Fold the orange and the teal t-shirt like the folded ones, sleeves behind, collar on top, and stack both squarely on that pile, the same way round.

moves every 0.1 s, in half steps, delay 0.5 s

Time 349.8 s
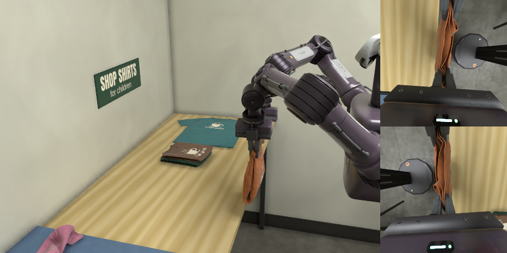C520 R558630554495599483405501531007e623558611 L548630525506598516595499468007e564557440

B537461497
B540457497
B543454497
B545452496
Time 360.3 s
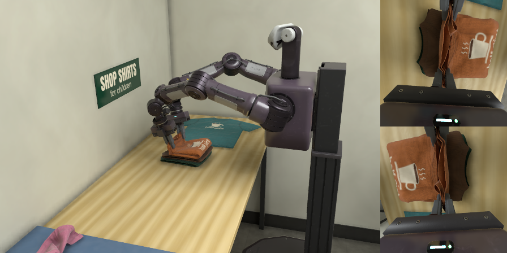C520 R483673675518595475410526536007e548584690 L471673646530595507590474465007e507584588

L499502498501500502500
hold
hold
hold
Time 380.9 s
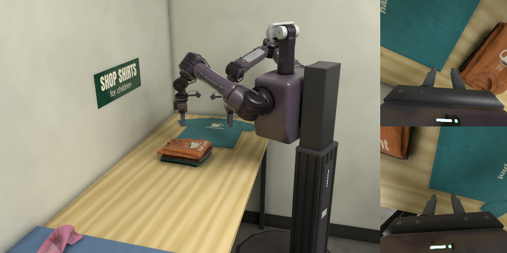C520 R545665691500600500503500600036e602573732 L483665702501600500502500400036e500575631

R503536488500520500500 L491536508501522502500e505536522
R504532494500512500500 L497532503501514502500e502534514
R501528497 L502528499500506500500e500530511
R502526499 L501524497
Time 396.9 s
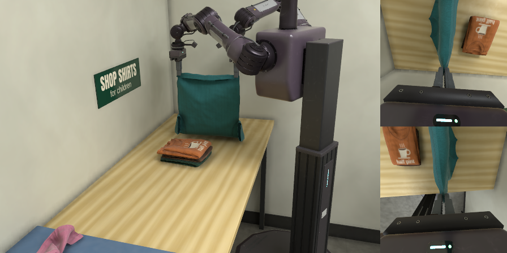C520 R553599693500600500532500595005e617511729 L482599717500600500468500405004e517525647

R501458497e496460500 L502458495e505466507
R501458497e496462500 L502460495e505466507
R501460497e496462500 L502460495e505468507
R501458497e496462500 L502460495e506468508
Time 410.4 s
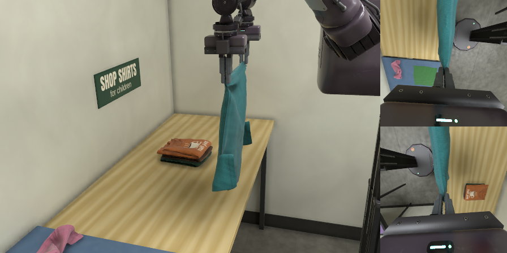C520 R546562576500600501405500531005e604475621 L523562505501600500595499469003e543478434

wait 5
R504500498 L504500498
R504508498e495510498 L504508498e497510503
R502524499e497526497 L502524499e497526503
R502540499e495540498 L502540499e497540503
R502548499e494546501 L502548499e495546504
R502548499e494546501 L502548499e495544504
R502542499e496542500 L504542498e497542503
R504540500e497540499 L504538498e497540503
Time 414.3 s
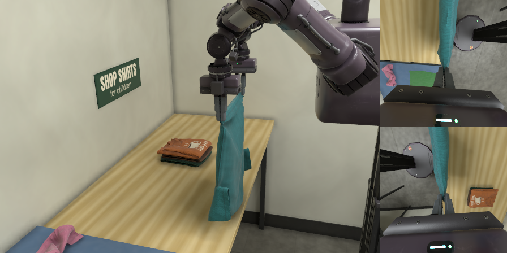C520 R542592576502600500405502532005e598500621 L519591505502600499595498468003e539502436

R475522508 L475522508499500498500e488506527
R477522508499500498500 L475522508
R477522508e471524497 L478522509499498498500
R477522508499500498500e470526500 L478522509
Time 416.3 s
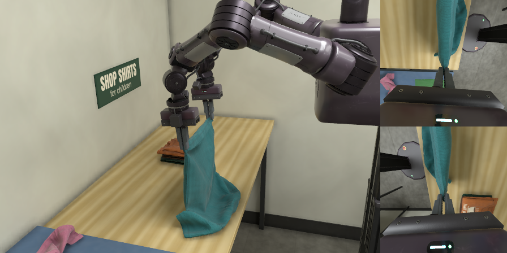C520 R514618586510599497406511532005e572519612 L490618515510599497594490468003e524518460

R480524509499500498500 L480524509500500500500
R479524507 L479524507499500498500
R481524506 L479524507
R481522506500500500500 L480524509e497542538
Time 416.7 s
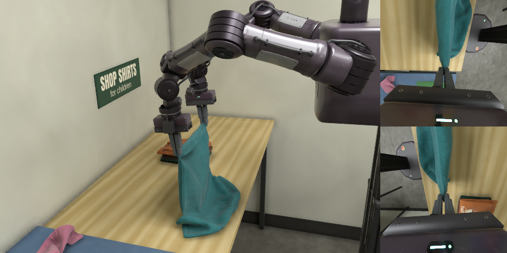C520 R508624588512599496406512532005e568525610 L484624517512599496594488469003e522525466

R483522505e477540471 L483522505500500500500e498542536
R483520507499500498500e477544473 L486520504499500498500
R487520505e479534466 L486518504
R489518505e482528462 L487518505
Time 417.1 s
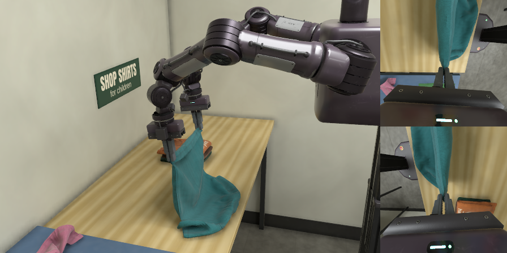C520 R503630590513599496406513532005e563530605 L479630519513599496594487469003e521530473

R491514504 L490516502500500500500
R491512504500500500500 L492514501
R493512503 L492512501499500498500
R494510501 L494510502
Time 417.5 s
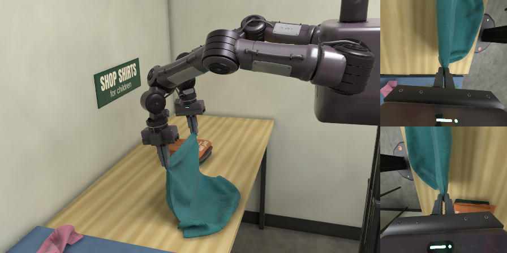C520 R498635591514599495406515531005e559536600 L474635520514599495594486469003e521537479

R496510502 L496508502
R499506503500500500500 L500508500
R502502499 L502502499
hold
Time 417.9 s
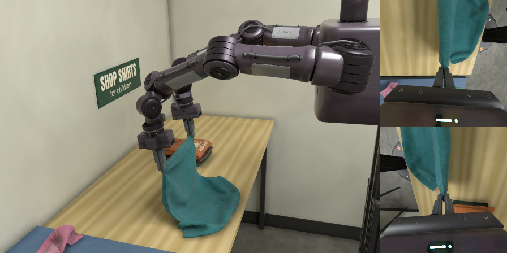C520 R495638592514599495406515531005e557541595 L471638521515599495594485468003e522541485

R506498499
hold
hold
hold
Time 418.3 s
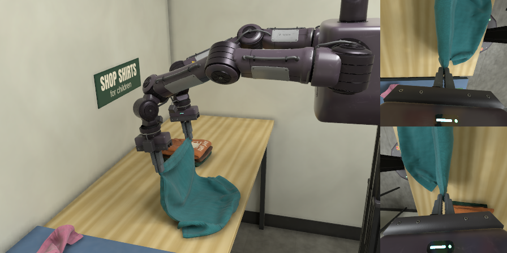C520 R493640593515599495406516531005e556543592 L469640522515599495594485468003e523544488

R509498501 L508500494
R512498502 L510498493
hold
hold
hold
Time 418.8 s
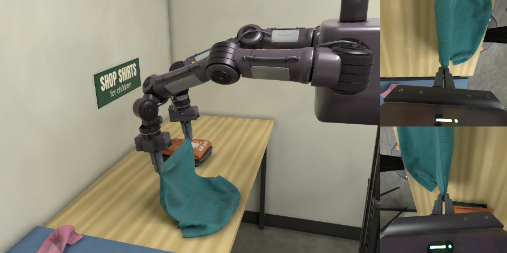C520 R493640593515599495406515531005e556543592 L469640522515599495594485468003e523544488

hold
hold
hold
hold
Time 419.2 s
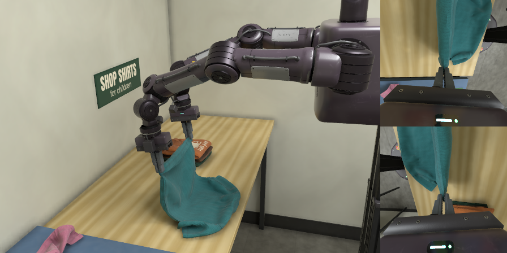C520 R494640593514599495406515531005e556543594 L470640522515599495594485468003e523544487

hold
R508498499 L508500494 B501500500
R510498498 L510500493 B502500500
R512498497 L513498495 B503500500
R514500496 L515498494 B505500500
R517500495 L518498492 B506500500
R519498494 L518498492 B507500500
R522498495 L520500491 B508501499
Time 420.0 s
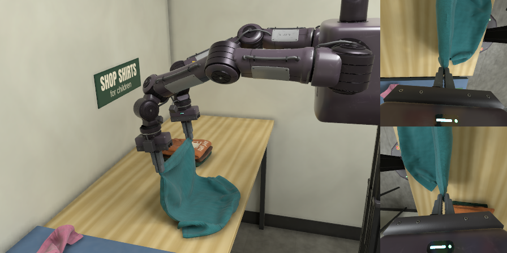C520 R494640593515599495406515531005e556543594 L470640522515599495594485468003e522544487

R522496495 L524498490 B510501499
R523498492 L524498490 B510500500
R524498490 L524498490499498498500 B511500500
R529500492 L528500490 B512500500
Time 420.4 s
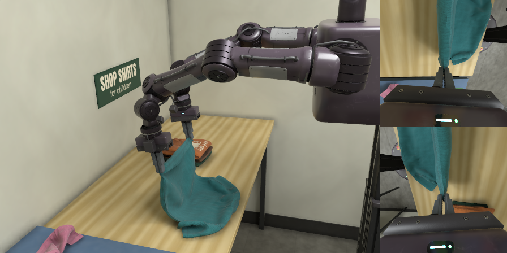C520 R494640593515599495406515531005e555541599 L470640521514599495594485468003e518541483

R529498492 L531498491 B513500499
R529498492 L529498487 B514500499
R530498489 L532498488 B515501500
R532498488 L532498488 B515501500
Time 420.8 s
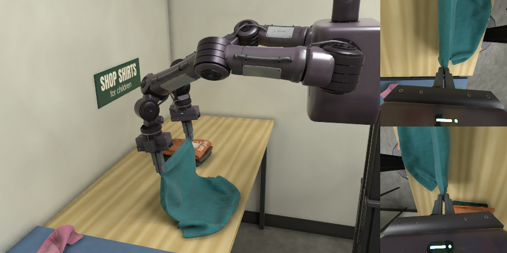C520 R494640593515599495406515531005e553539605 L470640521515599495594485468003e513539479

R532498488 L531500487 B515501499
R532498488 L533498486 B516500499
R534498488499498498500 L536498487 B516500500
R533498490 L535498490 B516500500
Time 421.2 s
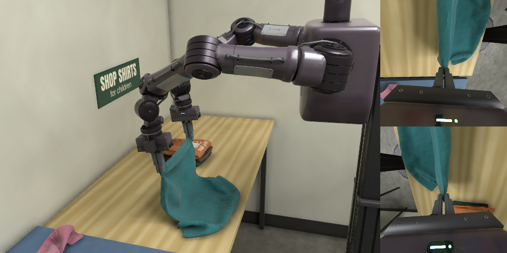C520 R495640593514599495406515532005e551537612 L470640521515599495594484469003e506537474

R533498490 L535498490 B517501499
R535498490 L534498488 B517501499
R534500488 L533500486 B516501500
R534498488e508496508 L534498488500498500500 B516500500
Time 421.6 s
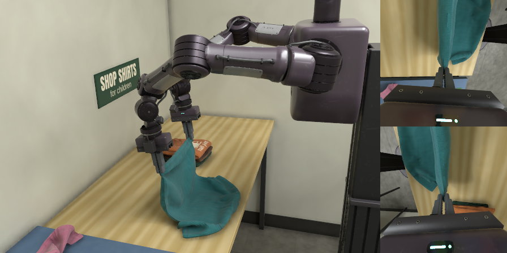C520 R495640593515599495406515531005e547536619 L470640521515599495594484468003e499536470

R533498490e507494506 L534498488 B516500499
R533498490 L532498488 B516501499
R530498489 L530498489 B515501499
R528498488 L530500489 B514500500
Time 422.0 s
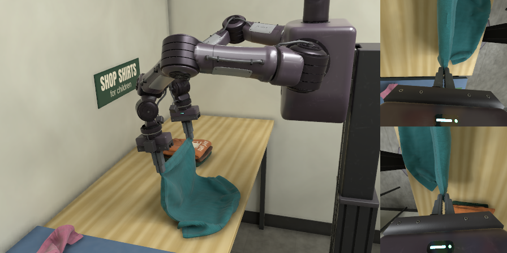C520 R494640593515599495406516531005e544536625 L470640521515599495593484468003e492536466

R528500490 L530500489 B514500500
R527498493 L528498490e501496493 B513501500
R525498492 L525498492e501494493 B512501499
R525498492 L523498492 B511500499
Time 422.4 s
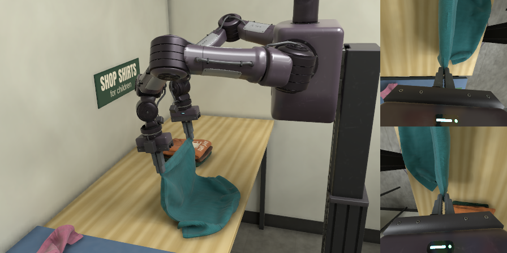C520 R495640593515599495406516531005e540535630 L470640521515599495594484469003e486536464

R523498492 L523498492 B511500500
R519500494 L521498493 B510500500
R517500495 L517500493 B508500500
R517498495 L515500494 B507500500
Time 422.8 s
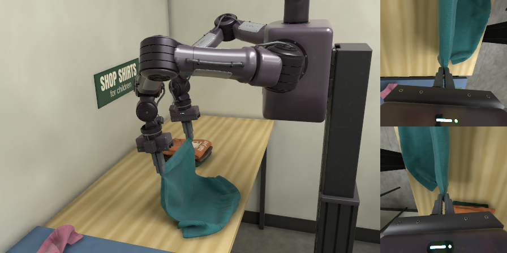C520 R494640593515599495406516531005e537535634 L470640521515599495594484469003e481535462

R514498496 L516498496 B506500500
R511498495501498502500 L514498496 B505500499
R509498496 L509498496 B503500499
R506498498500500500500 L506498498 B502500500
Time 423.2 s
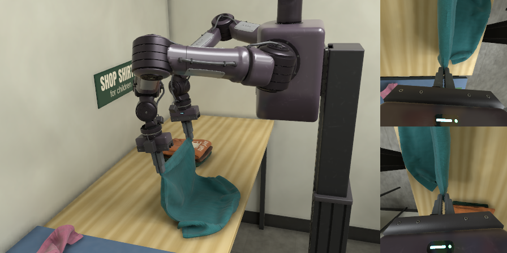C520 R494640593515599495406516531005e534535637 L470640521515599495594484469003e477535461

hold
hold
hold
hold
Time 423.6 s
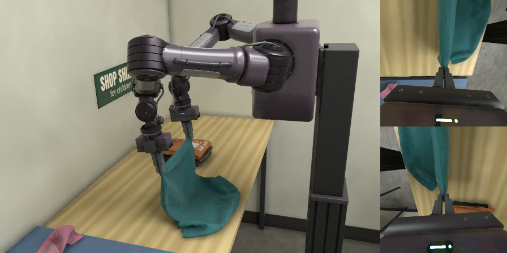C520 R494640593515599495406515531005e533535638 L470640521515599495594484468003e475535461

hold
R502498499 L502498499
hold
Re499506498 Le501506502
hold
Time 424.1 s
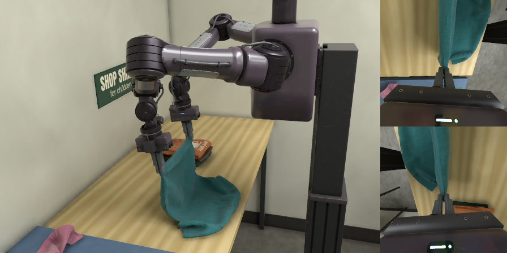C520 R494640593515599495406516531005e533535638 L470640521515599495594484469003e475535461

Re502510499 Le502510499
Re503512501 L502496499e502512499
R503496501e504516500 Le503516497
Re504514500 Le504514498
Re504516498 Le504518498
Re504518498 Le504518498
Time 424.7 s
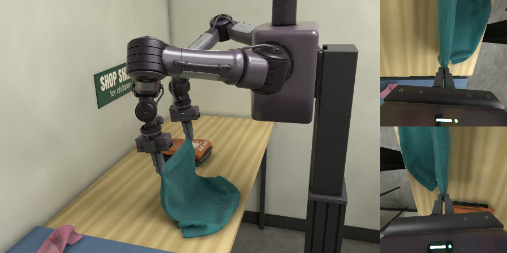C520 R494640593515599495406516531005e534536639 L470640521515599495594484469003e475536460

Re504520500 Le506520498
Re506520498 Le506520498
Re506522498 Le506522498
Re506524498 Le506522498
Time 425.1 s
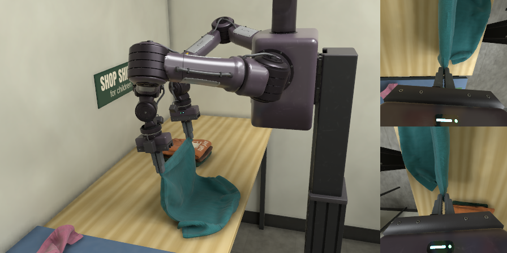C520 R494639593515599495406516531005e535539639 L470640521515599495594484469003e476540459

Re506522498 Le506522499
Re505522496 Le506524499
Re505524496 Le506524499
Re505524496 Le506524499
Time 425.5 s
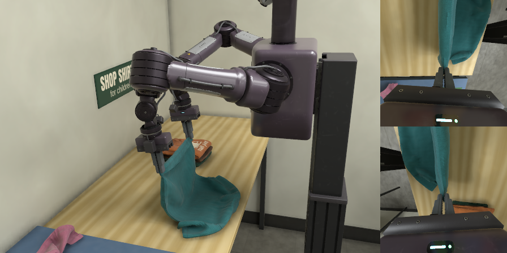C520 R494640593515599495406516531005e538544640 L470640521515599495594484469003e478544457

Re505524496 Le507524501
Re504524494 Le507524501
R502500499e504524494 Le507524501
Re504524494 Le508524503
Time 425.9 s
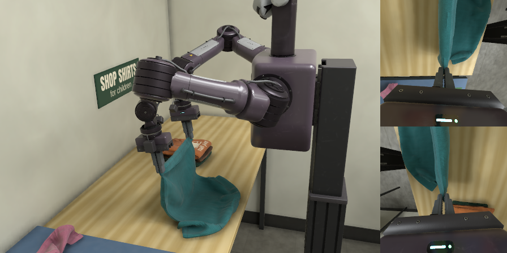C520 R494639593515599495406516531005e540549640 L470640521515599495594484469003e479549456

Re503524492 Le508524503
Re501522493 Le506522504
Re501518493 Le504516505
Re501512493 L502500499e507510506
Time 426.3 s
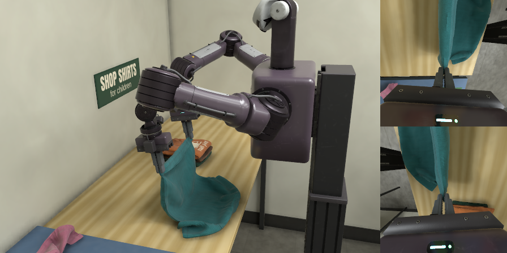C520 R494639593515599495406516531005e542554639 L470640521515599495594484469003e481554455

Re501508491 Le507506506
Re501504491 Le507504506
hold
R502502499e498504494 Le502504506
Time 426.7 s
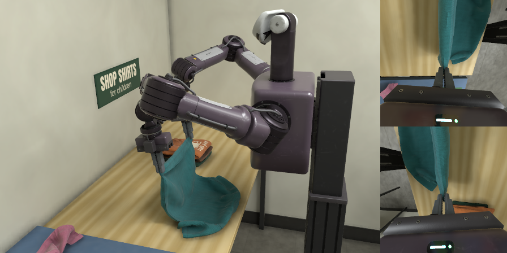C520 R494639593515599495406516531005e544558638 L470640521515599495594484469003e483559455

hold
hold
hold
hold
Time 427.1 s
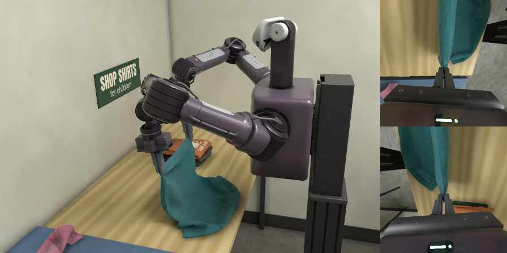C520 R494640593515599495406516531005e545559637 L470640521515599495594484469003e485559455

hold
hold
hold
L502500499
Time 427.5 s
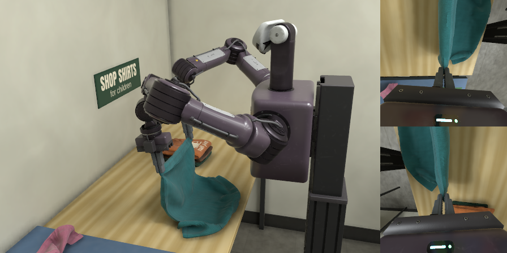C520 R494640593515599495406516531005e545560637 L470640521515599495594484469003e485560455

R498502501 L498504501
R493506503e493494490 L494508502e501494513
R489512505e492490486 L489512505e502490519
R487512505500500500500e487492486 L485512506e500492520
R483516507e484492483 L483514507499500498500e499490524
R482520508499500498500e484488478 L481518506e499488529
R479520507e481490476 L479522507e498492531
R475522508e476500480 L476522510500500500500e494500531
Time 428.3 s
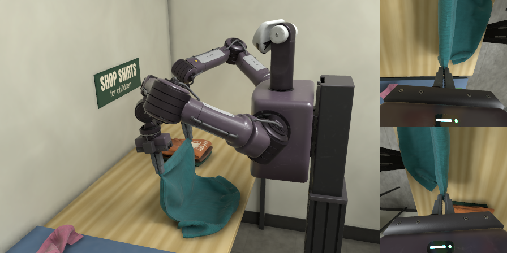C520 R493641593515599495406516531005e544559635 L469641521515599495594484469003e486559457

R474524511500500500500 L473524509
R474528511499500498500 L473526509499500498500
R473528509 L473528509
R473528509499500498500 L473528509499500498500
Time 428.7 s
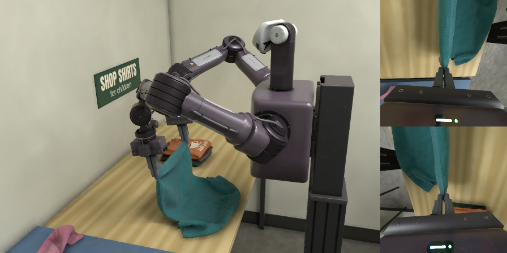C520 R489645595517598494407517531005e541556632 L465645523516598494593483469003e486556462

R475528508 L474528511
R475528508 L476528510499500498500
R476526510499500498500 L475528508
R476528510 L473528509
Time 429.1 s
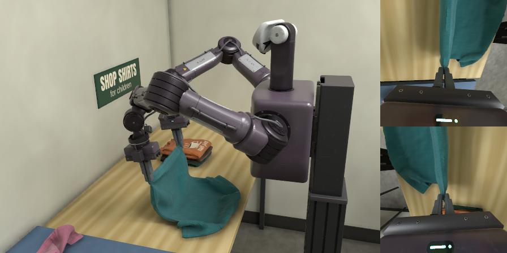C520 R482651597518598494407519531005e536559629 L458651525517598494593482469003e483559468

R475528508 L475528508501498497500
R473528509500502500500 L475528508
R473528509499502498500 L475528508499500498500
R475530508 L475528508
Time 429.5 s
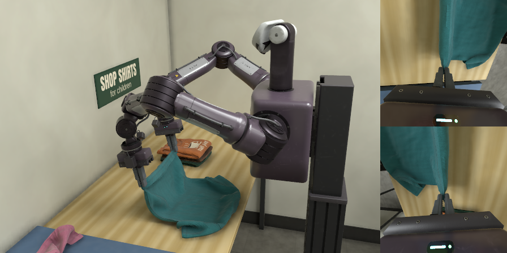C520 R476657599519598494407520531005e530563626 L452658527519598493593480469003e480563474

R475530508499500498500 L475530508499500498500
R477528508 L475530508
R477530508 L477530508499500498500
R479530507501500497500 L479530507
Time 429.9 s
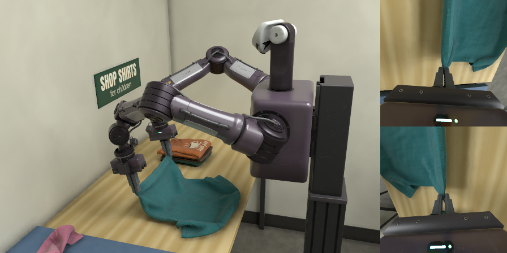C520 R470664602520598493408521532005e524568622 L446664529521598493593478469003e478568481

R481530506 L482530508
R483530505 L483530505500500500500
R485528506500500500500 L486528504499500498500
R489524505499500498500 L489524505
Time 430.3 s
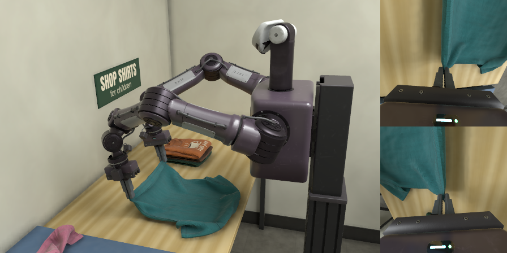C520 R464671604522597492408523531005e519574617 L439671531522597493592477469003e477574489

R491522504 L490520502
R493518503 L492518501
R496514502 L496516502499500498500
R498512501 L498512501
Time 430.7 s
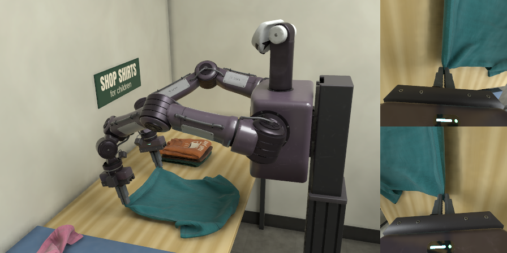C520 R459678605523597493408524531005e514581611 L435678533523597492592476469003e476581496

hold
hold
hold
R504498498
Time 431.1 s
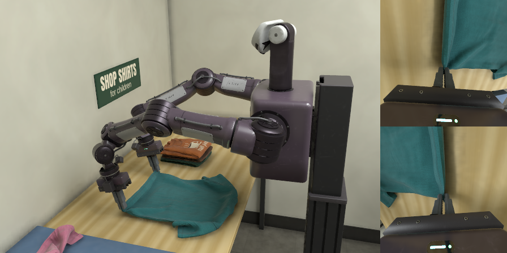C520 R456683606524597492408525531005e512586607 L432683534524597492592475469003e477586500

hold
hold
hold
L502500499
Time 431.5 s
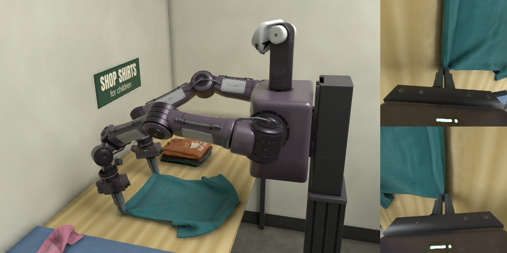C520 R455684606524597492408525531005e512587606 L431684534524597492592474469003e477587501

R504498498
hold
hold
R504500500
hold
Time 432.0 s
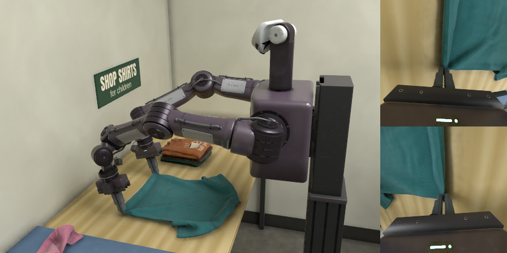C520 R455684606524597492408525531005e512587606 L431684534524597492592474469003e477588502

R504498498500500500506 L504498498500500500510
R504498498 L504498498501500502508
R504500500501500502508 L506500498501500502510
R504500500500500504500 L505500496502498504500
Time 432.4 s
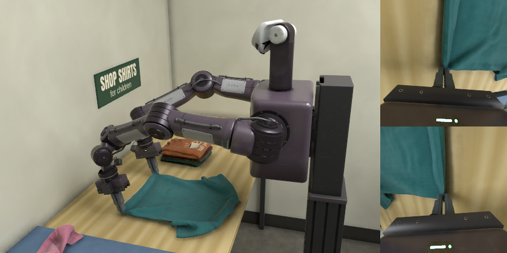C520 R455684606524597492408525531005e512587606 L431684534524597492592474469003e477588502

R504500498500500504500 L503500497502498504508
R504500498502500504500e500512504 L501500497502500504500e498512501
R503500501502500506506e502514504 L502500499502500506506e498512494
R501500502502500506500 L501500497501500506500
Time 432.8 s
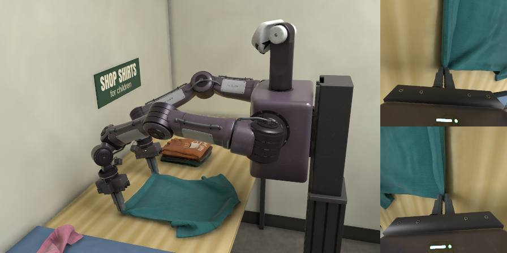C520 R455684606524597493408525531013e512587606 L431684535524597492592475469008e477588501

R501500502502500506503 L501500497501500506503
R500500500501500506500 L500500500503500507500
R498502501501500508504 L498500501503500507504
R498502501503500507500 L497500499503500507500
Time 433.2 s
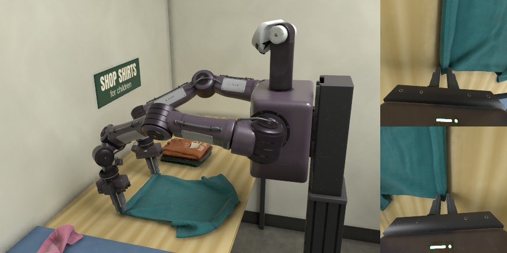C520 R455685606520598493407521531019e513587609 L430685535520598494593479469019e476587498

R496500502503500507500 L496500502503500507500
R496500502502500506500 L496500502503500507500
R494500502501500506500 L492500501502500506500e498514501
R490502502501500506500e498520501 L490500502502500506500e499520509
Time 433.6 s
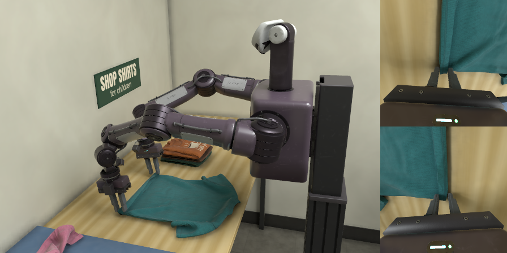C520 R454685607515599494406516531026e514586613 L430685535515599495594484469026e475586494

R487502505502500506500e493524494 L488502503501500506503e499520509
R485502506502500506500e492520486 L485500506502500506500e503518516
R483500505502500506500e491516484 L483502505502500506500e502518519
R483500505502500506500 L481500506502500506500
